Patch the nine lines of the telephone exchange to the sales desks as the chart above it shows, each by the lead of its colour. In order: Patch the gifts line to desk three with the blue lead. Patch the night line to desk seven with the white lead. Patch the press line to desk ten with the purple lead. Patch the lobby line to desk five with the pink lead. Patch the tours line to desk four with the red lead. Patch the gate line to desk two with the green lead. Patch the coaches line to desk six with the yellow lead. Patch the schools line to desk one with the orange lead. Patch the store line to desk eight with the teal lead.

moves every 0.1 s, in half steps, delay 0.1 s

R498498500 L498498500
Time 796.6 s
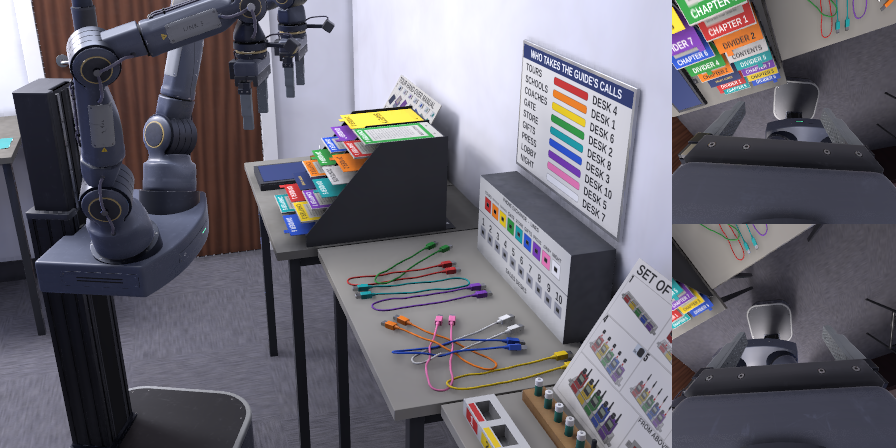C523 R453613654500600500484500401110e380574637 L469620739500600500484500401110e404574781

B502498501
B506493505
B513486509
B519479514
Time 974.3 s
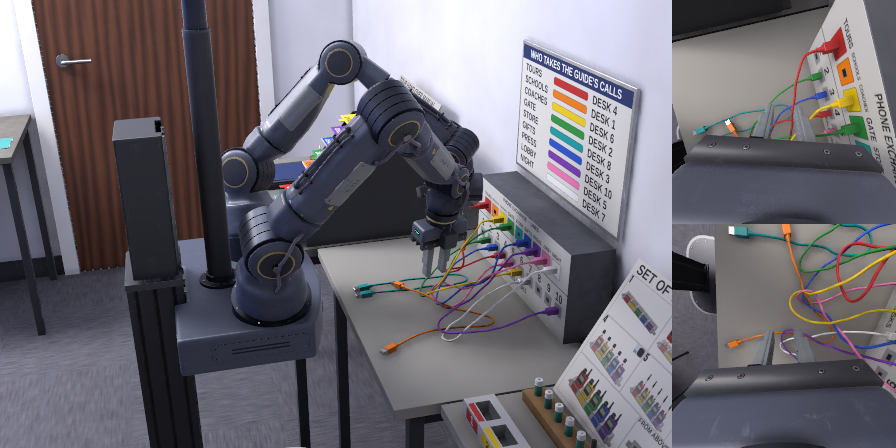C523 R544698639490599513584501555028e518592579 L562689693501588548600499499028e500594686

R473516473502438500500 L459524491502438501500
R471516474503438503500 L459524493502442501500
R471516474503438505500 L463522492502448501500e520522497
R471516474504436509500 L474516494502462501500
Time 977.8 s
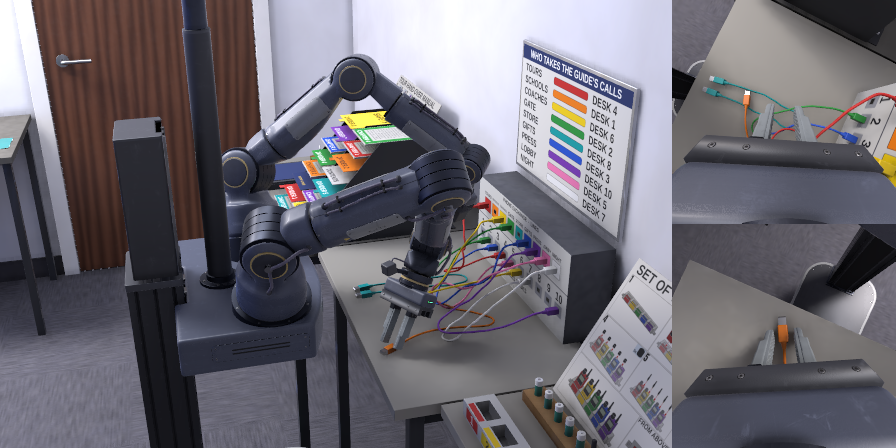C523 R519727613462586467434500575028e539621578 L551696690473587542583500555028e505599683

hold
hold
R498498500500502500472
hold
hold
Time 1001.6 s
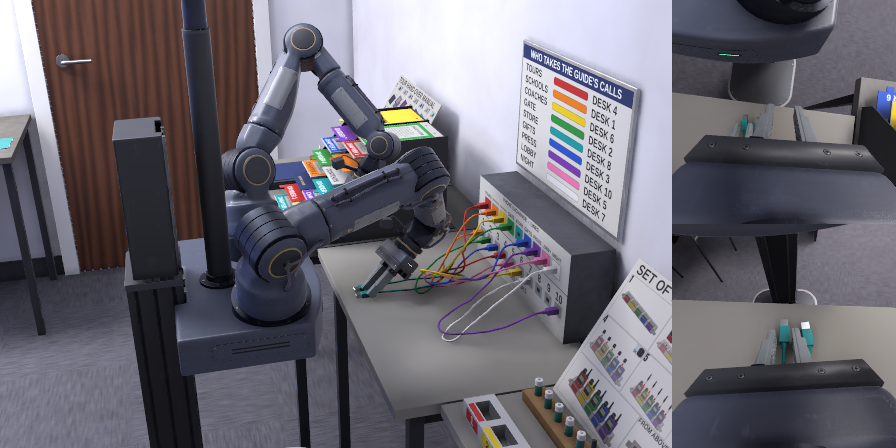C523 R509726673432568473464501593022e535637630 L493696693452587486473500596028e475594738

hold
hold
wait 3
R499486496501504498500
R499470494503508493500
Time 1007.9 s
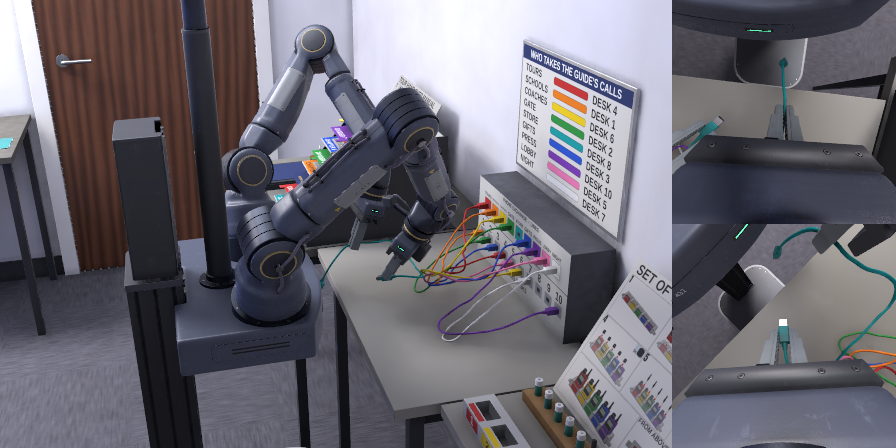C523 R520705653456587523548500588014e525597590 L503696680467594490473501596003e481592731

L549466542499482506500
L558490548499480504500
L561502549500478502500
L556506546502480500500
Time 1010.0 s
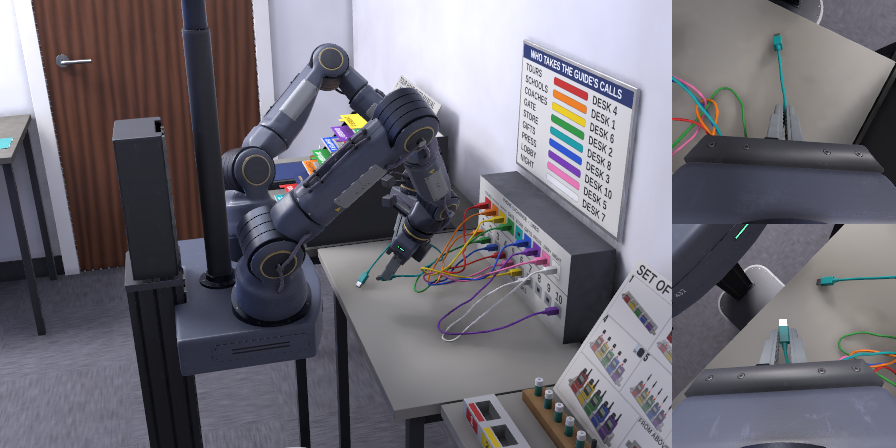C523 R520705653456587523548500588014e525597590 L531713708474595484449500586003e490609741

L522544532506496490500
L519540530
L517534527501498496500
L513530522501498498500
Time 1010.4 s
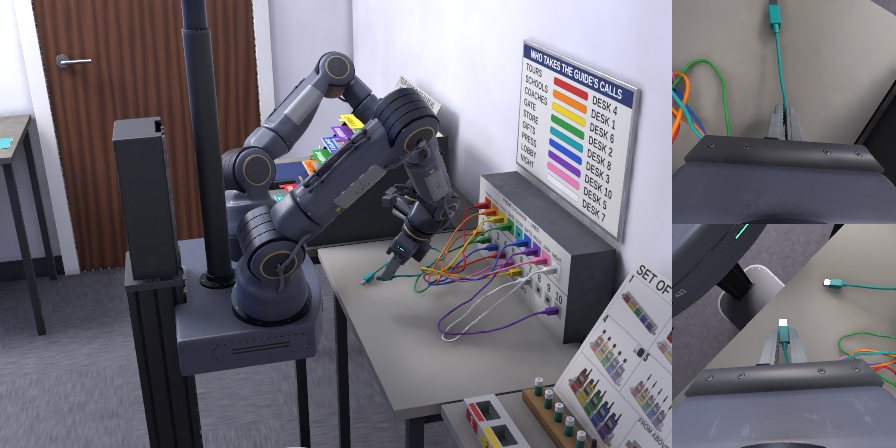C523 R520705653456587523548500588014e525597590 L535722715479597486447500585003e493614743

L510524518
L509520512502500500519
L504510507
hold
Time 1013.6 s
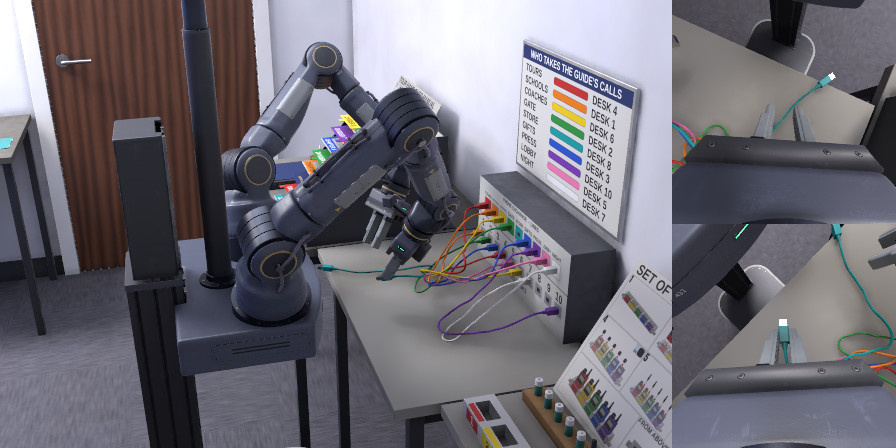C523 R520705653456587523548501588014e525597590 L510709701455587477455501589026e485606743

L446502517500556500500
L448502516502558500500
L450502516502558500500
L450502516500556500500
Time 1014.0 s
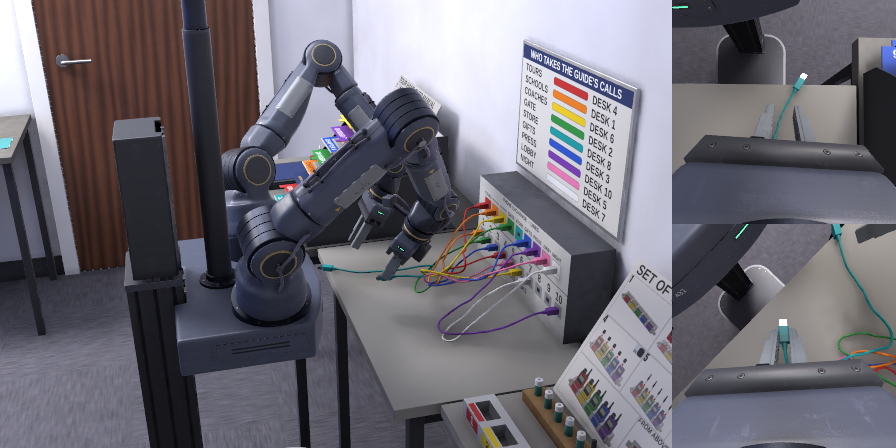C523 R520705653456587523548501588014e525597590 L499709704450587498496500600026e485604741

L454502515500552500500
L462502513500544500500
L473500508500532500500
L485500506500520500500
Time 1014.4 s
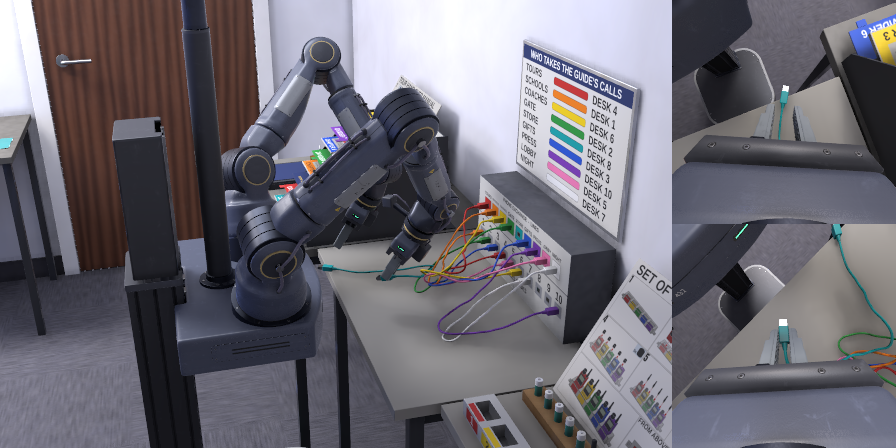C523 R520705653456587523548501588014e525597590 L492710707452587513528500596026e484602740

L492500502
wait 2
L498498499
L498500499
L496508499
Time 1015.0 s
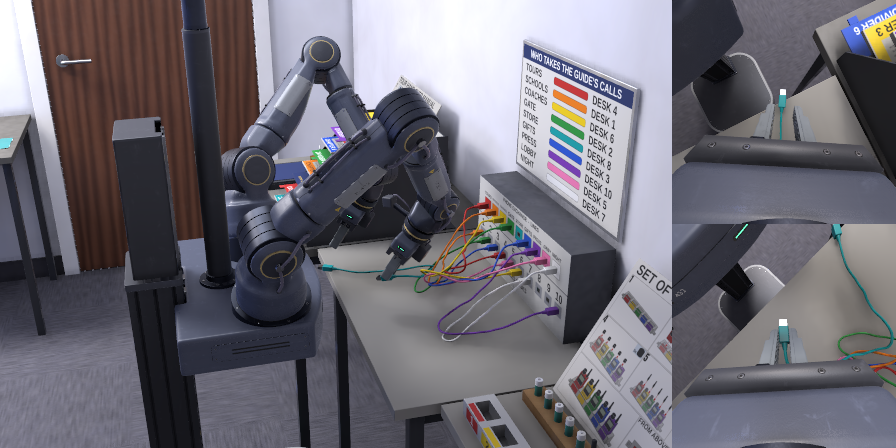C523 R520705653456587523548501588014e525597590 L491710708453587515532500595026e484602740

L492518500
L486536501
L480552503502500500500
L478558503
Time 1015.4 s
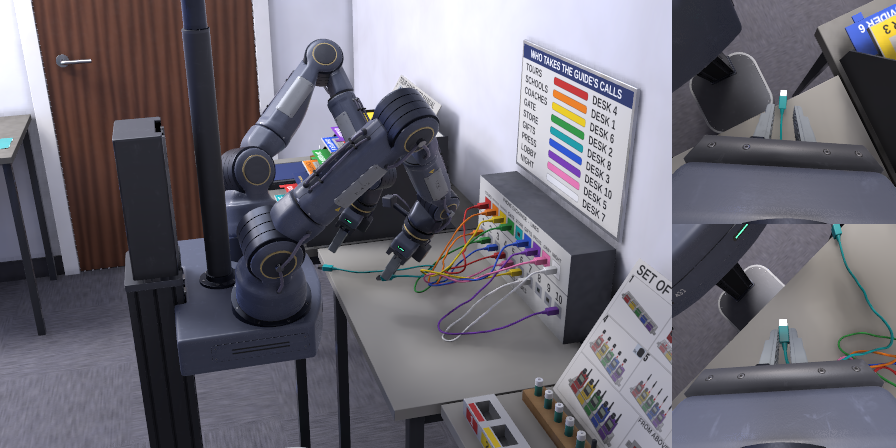C523 R520705653456587523548500588014e525597590 L489716708453587515532500595026e488607741

L482554502
L486540503500500500500
L490524502
L496510499
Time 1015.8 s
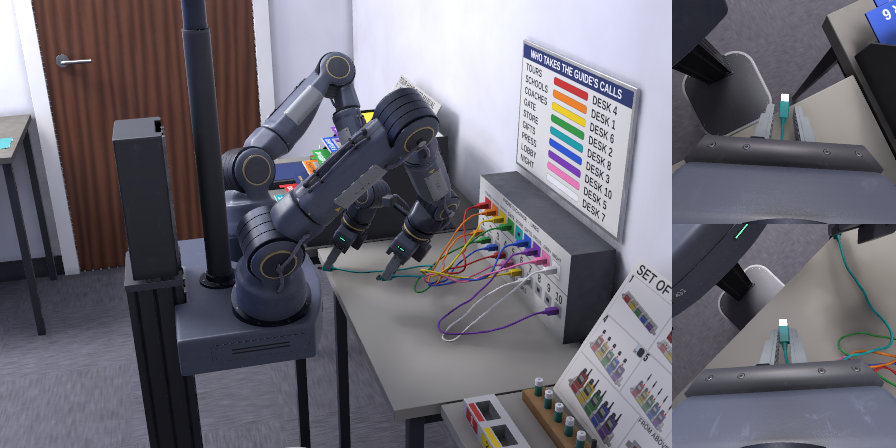C523 R520705653456587523548501588014e525597590 L485726709452586516532500595026e493613742

L498502499
hold
L498500500500500500474
hold
hold
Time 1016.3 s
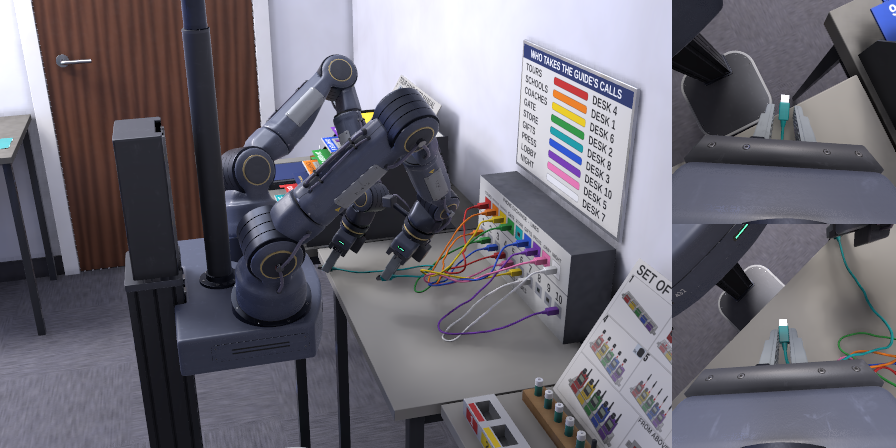C523 R520705653456587523548501588014e525597590 L485727709452586516532500595026e493614742

hold
hold
hold
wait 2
R490492492500506498500 L501486496500498500500
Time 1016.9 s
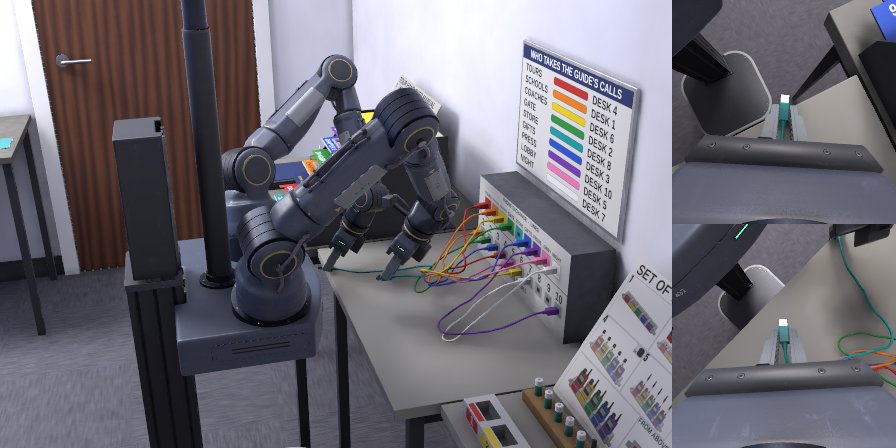C523 R520705653456587523548501588014e525597590 L485727709452586516532500595014e493614742

R482484484497516495500 L503468493500494498500
R473470471496532493500 L506442490499488496500
R471458464494546491500 L509420488499480496500
R479450462492558492500 L518406481499466494500
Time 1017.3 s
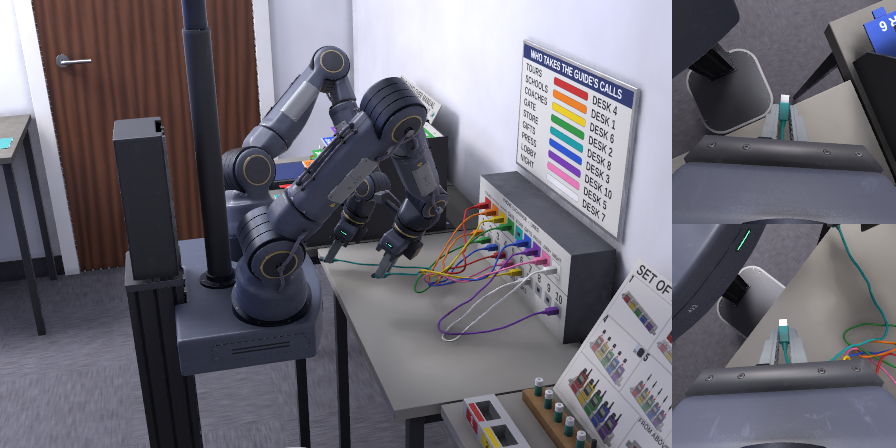C523 R516699647466589529566500575014e514587583 L487716707453588511523500597014e485604741

R490450467492562494500 L523406476500450492500
R504452472493564496500 L527416473500440490500
R513456476495566497500 L529428473500436490500
R520462479496566499500 L531440474500434492500
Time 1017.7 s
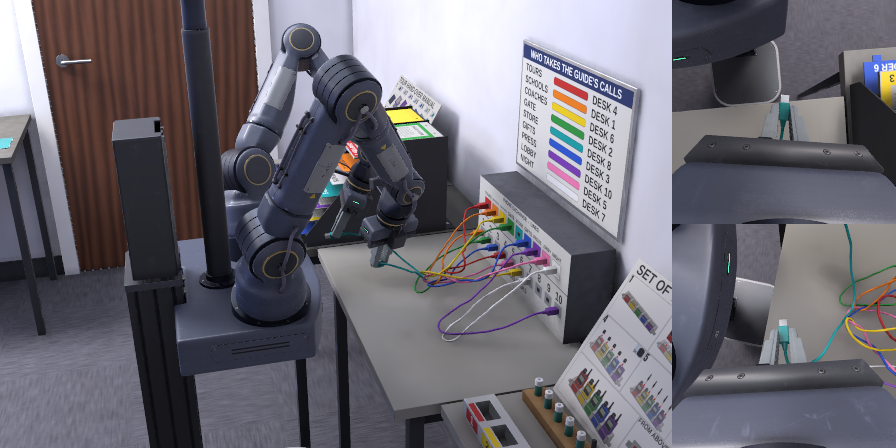C523 R516689642485592537593500537014e495577576 L492698702459591493483499599014e470591738

R522470479498566499500 L529448477502436491500
R528478477500566498500 L529454477504436491500
R531484476500566500500 L528460477504436493500
R536488477500564500500 L528468479503436495500
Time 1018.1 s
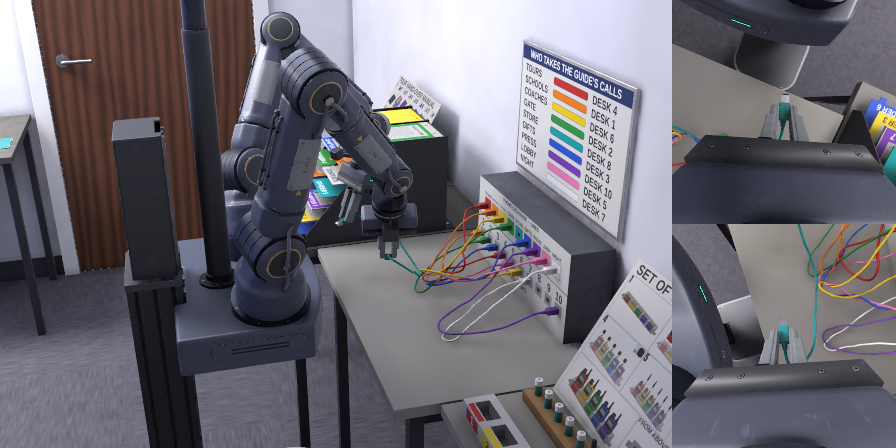C523 R522684637504592538599500490014e484574572 L499689697471593479440499580014e460585734

R540492478502566500500 L530472481503434495500
R544494479505566497500 L528478481505434495500
R551496480507566494500 L528484479505436497500
R558500482510566491500 L528488479504438499500
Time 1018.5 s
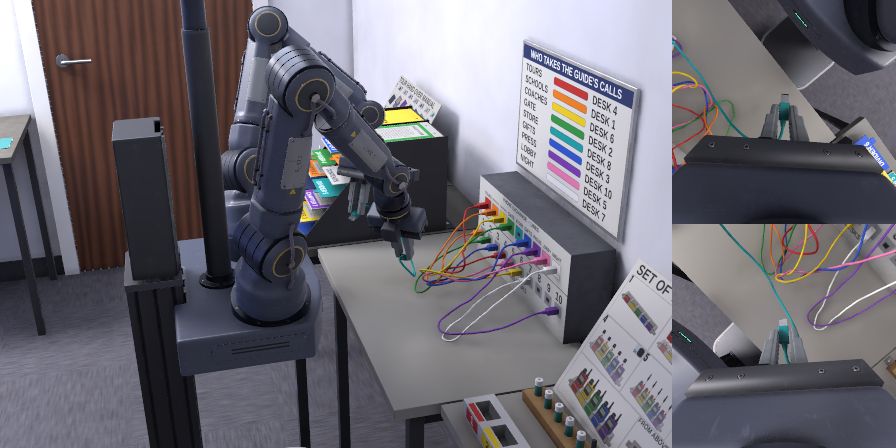C523 R531683633523591535583500445014e480573573 L505684693486595472410500543014e454581730

R569502486512566489500 L529490483504436499500
R580506492514562482500 L531492483503434497500
R592508497515558476500 L533494482501436498500
R598512500516556472500e510510676 L537494481500436500500
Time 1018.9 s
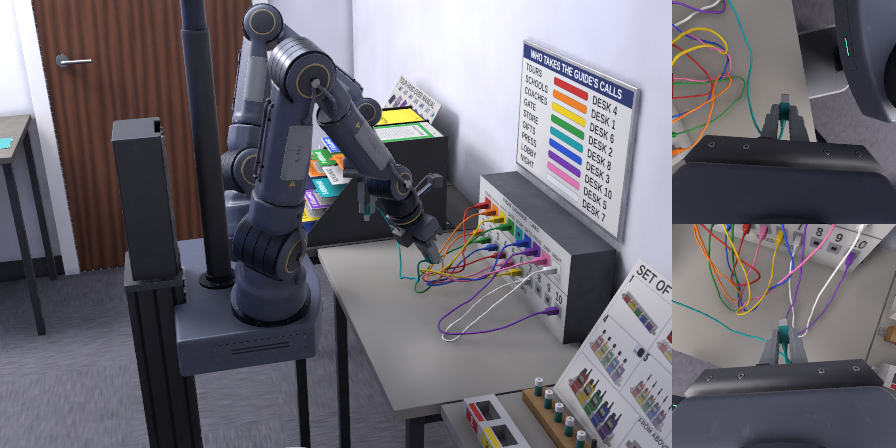C523 R548685631548583528550500414014e482572592 L513682689501596471400500496014e453579727

R602516499514552470500 L538494479498436500500
R601526501509536475500 L542496478498436499500
R594538509506520482500 L548496476497436497500
R580548510505510486500 L553496473495436495500
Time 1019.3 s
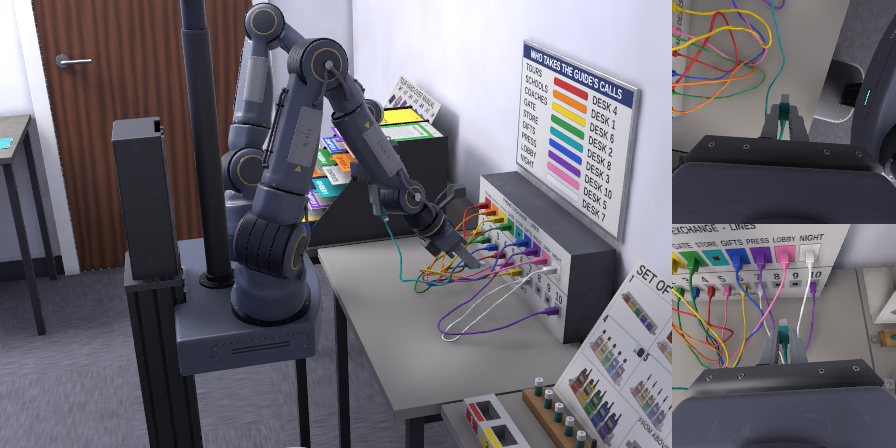C523 R569690632567572518525500403014e491580621 L522682685515595473413500451014e455578724

R565552507504506491500 L555498473495434495500
R540556505 L556498475495434495500
R521558501501502498500 L556496475494436493500
R511558502 L560496476496436491500
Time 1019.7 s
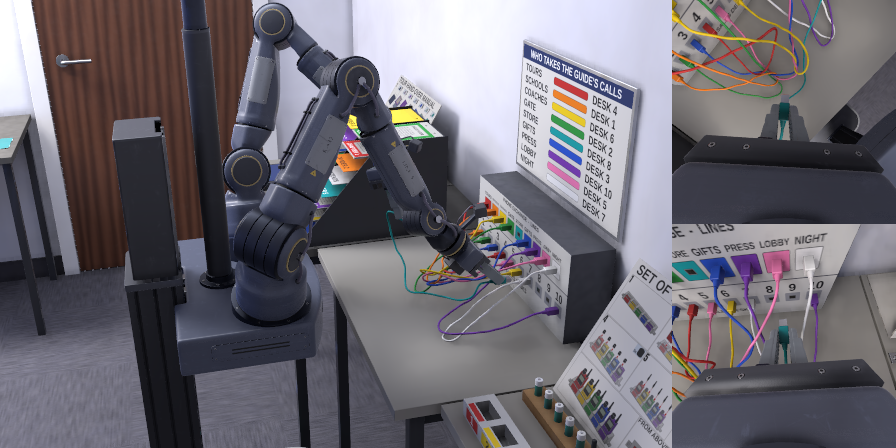C523 R580702633571568517522501403014e503591631 L534682680530593480444500417014e462578719

R512556506e535552537 L566498476496436491500
R523540509 L577502478496444491500
R532522515 L586504482498450490500
R534508521 L589504485500456490500
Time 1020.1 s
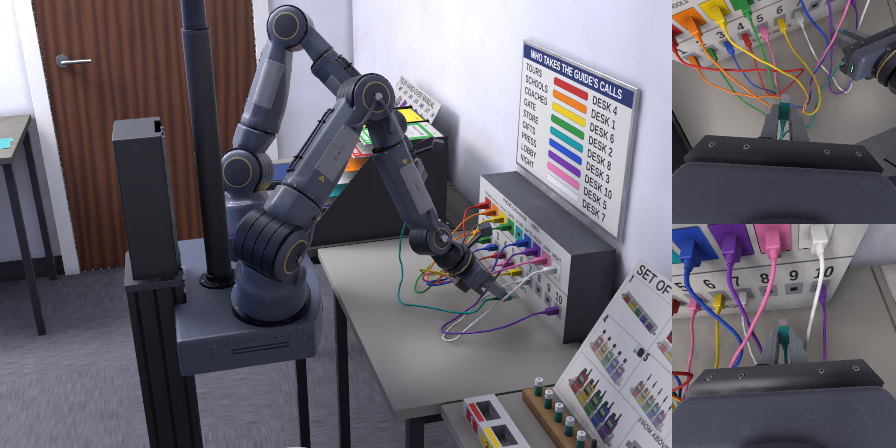C523 R585711636571568517522501402014e510600636 L551682675542590493483500401014e473577705

R532502521 L589504485500460490500
R530498524 L589506487500462490500
R526498525 L589508487500464490500
R520498522 L582510489500470492500
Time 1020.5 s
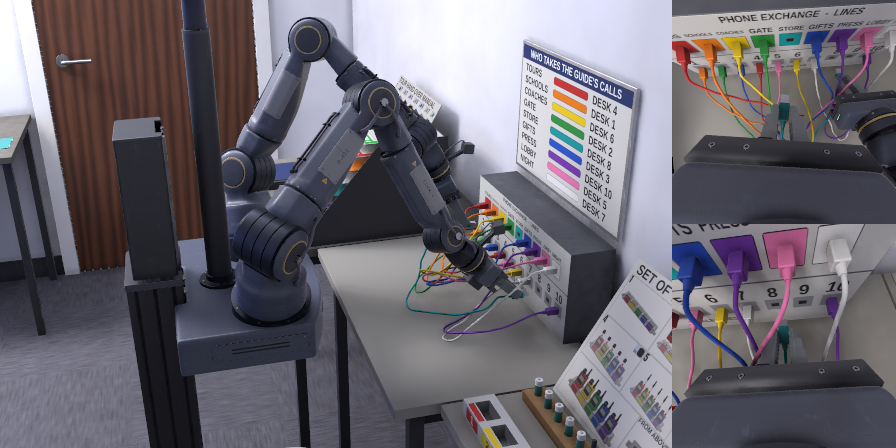C523 R591711641571568517522501402014e511603637 L570684672548587505511500401014e485582690

R515498519 L576516492501476494500e556540458
R509498510 L564522500
R503498505 L552528502500496498500
L537524502
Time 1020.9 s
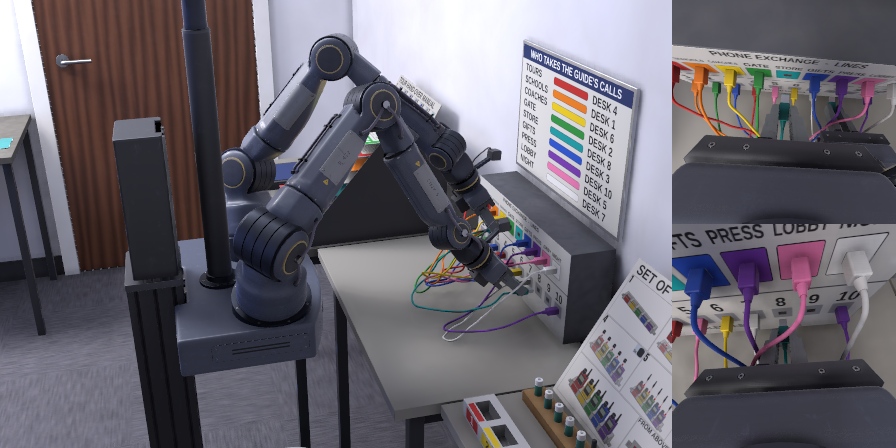C523 R594711643571568517522501402014e512604638 L585688672550586511521500402014e496590684

L527518500
L515508501
hold
hold
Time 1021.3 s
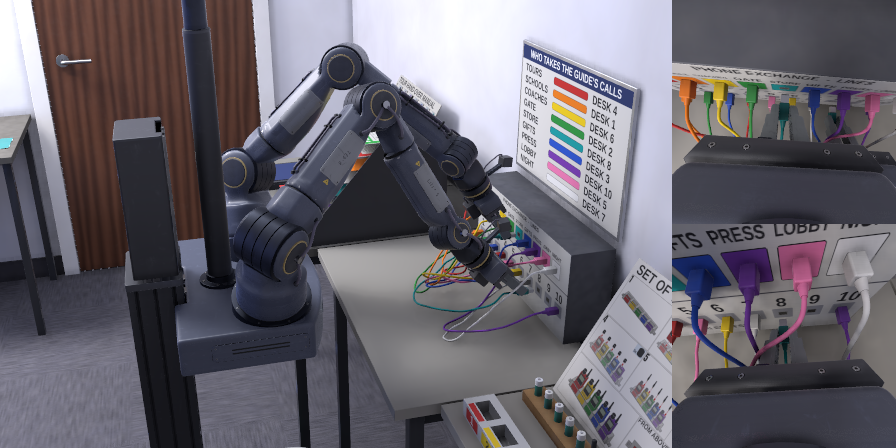C523 R594711643571568517522501402014e512604638 L589691672550586511521500402014e499593684

hold
hold
R504500501 L505500503
R509502502 L512500506499498502500
R513502503498500500500 L515502505
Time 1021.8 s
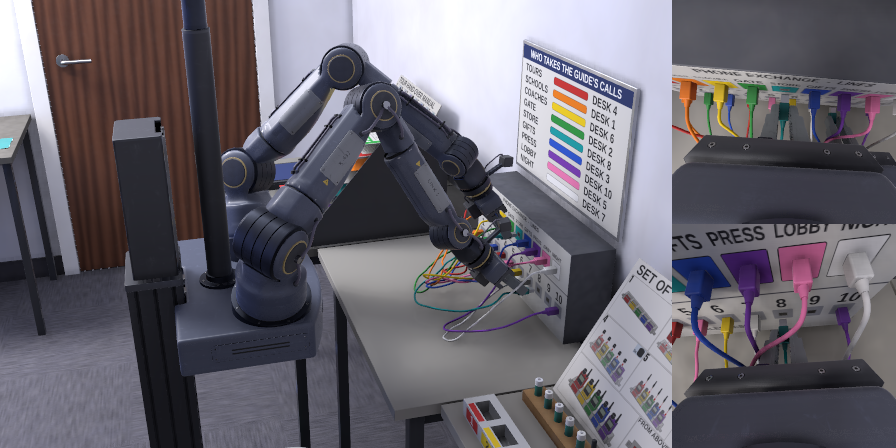C523 R595711644571568517522501403014e512604638 L590691672549586511522500402014e500594684

R515502503 L515502505
R515500503
R511500504
R506498501
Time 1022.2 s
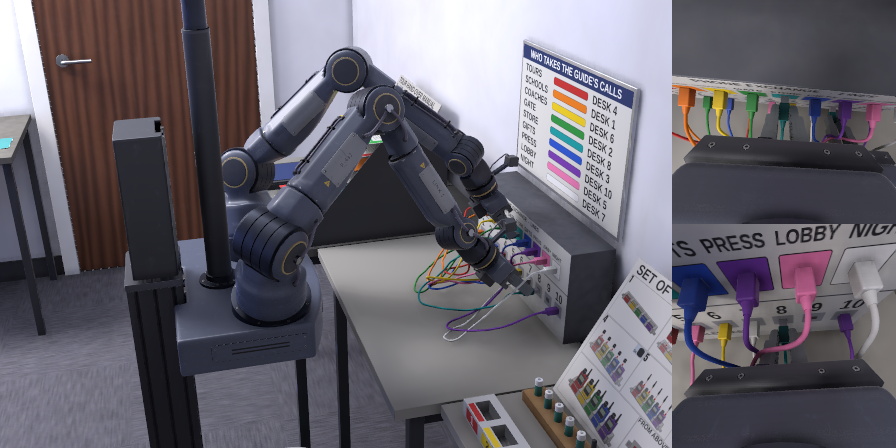C523 R597712644571568517522500403014e514605637 L592691673549587510522499402014e502595685

hold
hold
hold
R511500502 L509500502
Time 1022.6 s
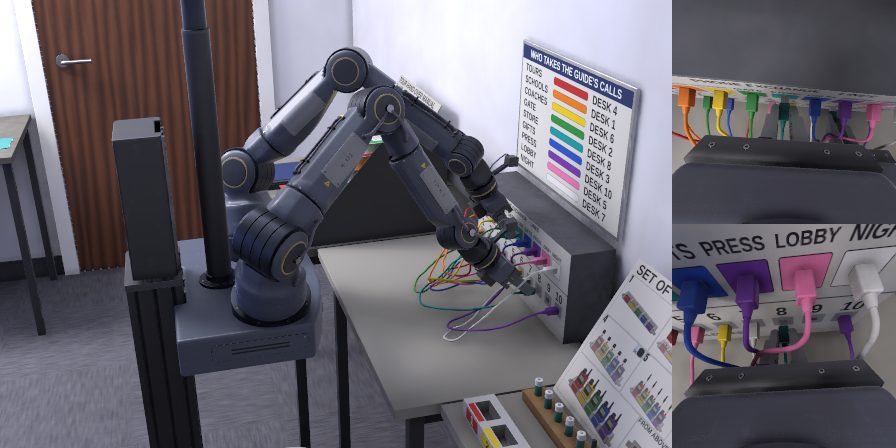C523 R598712644571568517522500403014e514605637 L592691673549587510522499402014e502596685

R517498504501500498500 L517500504501500498500
R524500505 L524500505501500496500
R524500507501500496500 L524500507
hold
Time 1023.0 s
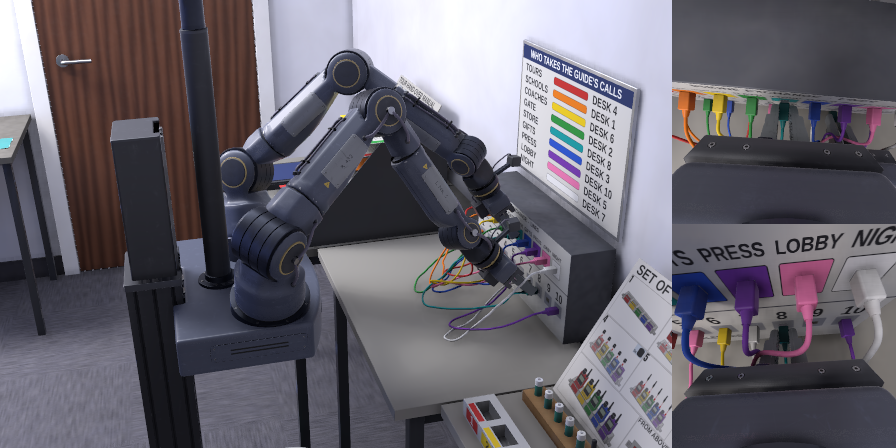C523 R600712645572568517523500403014e515607637 L594691673549586511522500403014e503597685

R515498505 L515500505
hold
hold
R506498501 L506498501
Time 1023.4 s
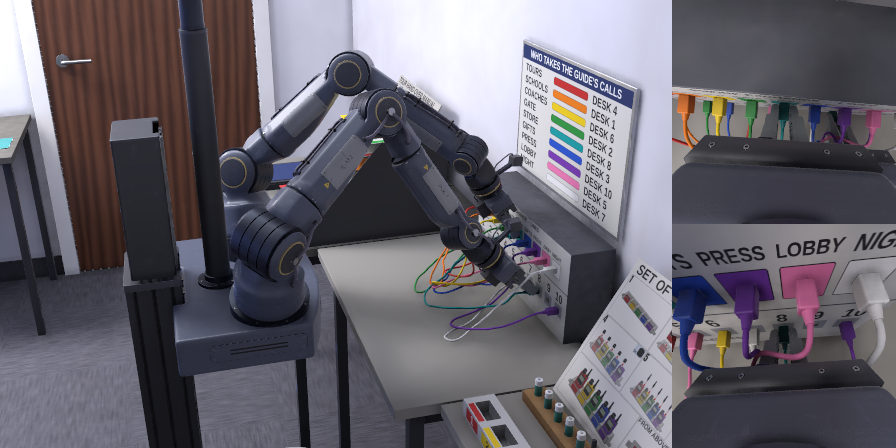C523 R600712645572568517522500403014e515607637 L594691673549587511522500403014e504598686

R498498499 L498498500
L496498499
R498498499500500500514 L496498501501500496514
L498498500
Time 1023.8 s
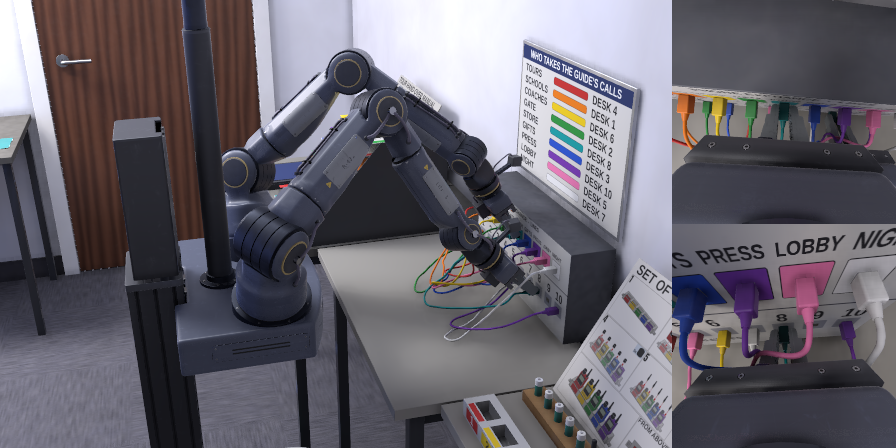C523 R600712645572567517522501403014e515607637 L594691673551586511522499402014e502596685

hold
L498498499500500500500
hold
hold
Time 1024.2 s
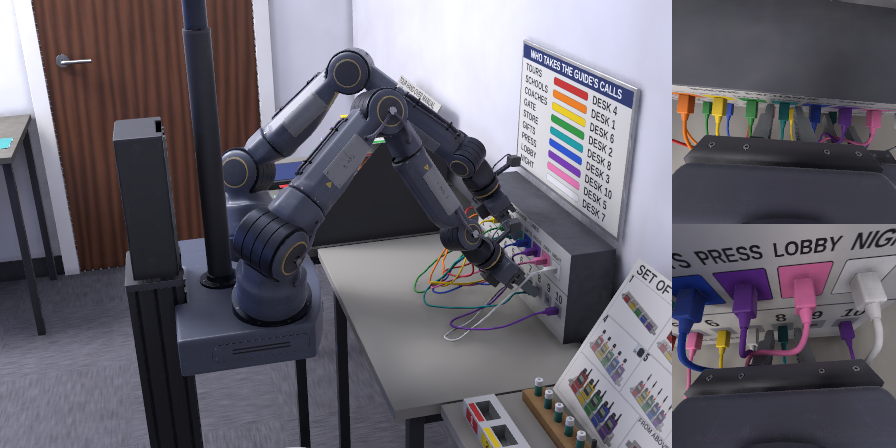C523 R600712644572567517523501403028e515606637 L594691673551585511522499402028e502596684

hold
hold
R491492498 L491486498
R481482496 L481472498
R463464492 L463456498
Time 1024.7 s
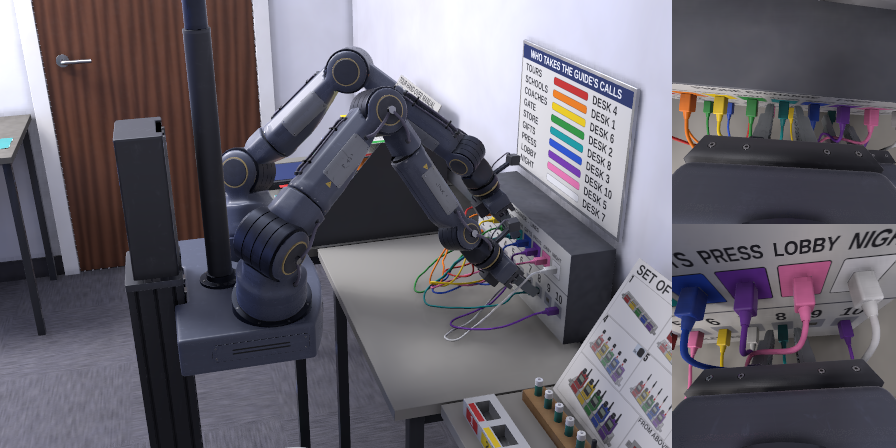C523 R598710644572567517523501403028e513605637 L592689673551585511522499402028e500594685

R448450489 L443446501
R435440486 L418450511
R426434482 L400460521500500502500
R422430483 L391466525
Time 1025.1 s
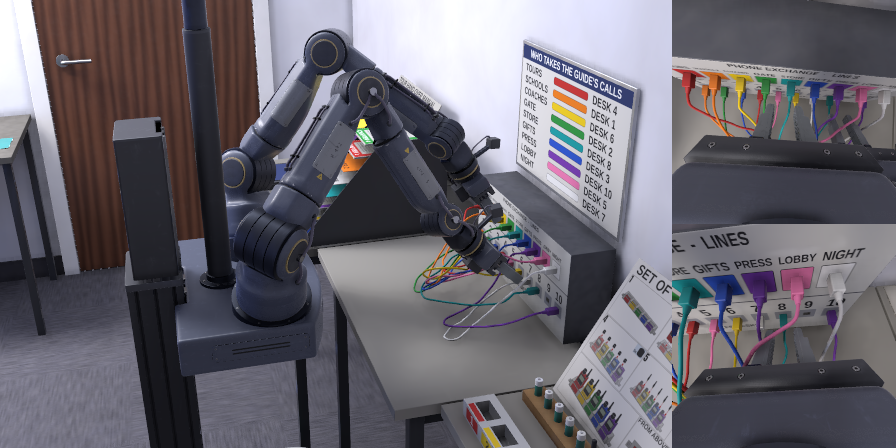C523 R586699641572567517523501403028e502592634 L577679675551585511522499402028e486583688

R422430483 L393468525
R424432483498502511500 L395470525500500502500
R424432481494502520500 L395470525
R424430481492500527500 L399470524501500504500
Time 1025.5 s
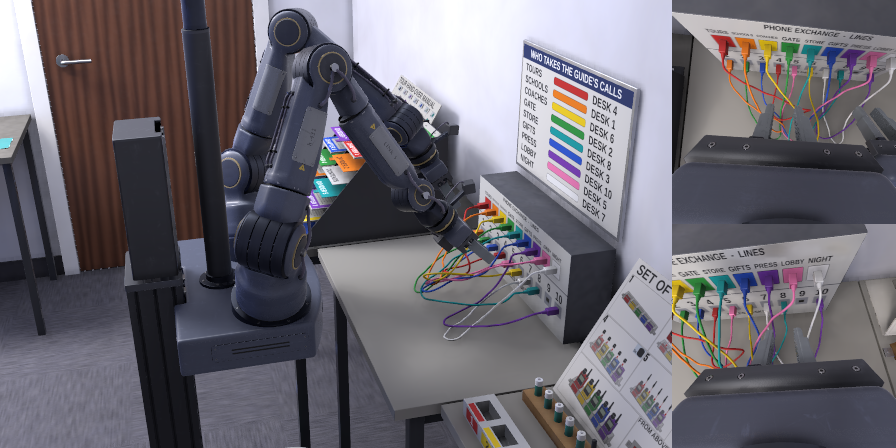C523 R569684638568572516522501402028e484578623 L554672680550586511522500402028e467574695

R422432483492500529500 L410474521
R428436484492502527500 L434480515
R439446485493502522500e446478428 L459488508
R458462489495500515500e468488444 L482494504
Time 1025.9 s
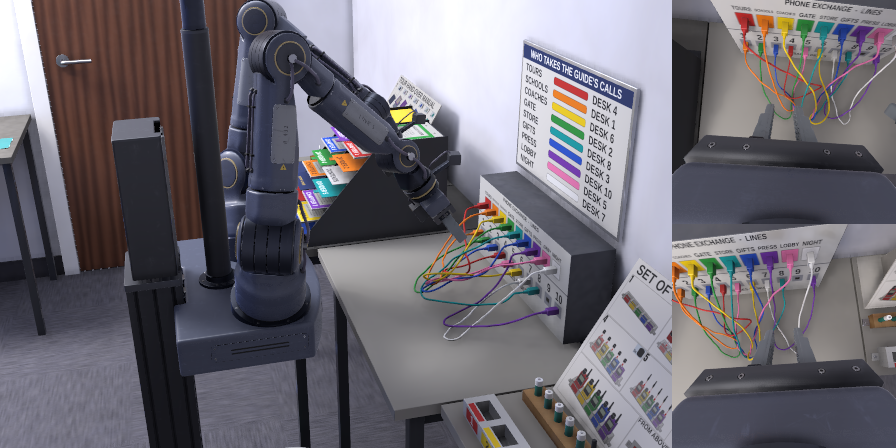C523 R554671635553584512522500402028e468571605 L540668684549586511522500402028e453571703

R475476491496500511500 L494498501
R487488497
hold
hold
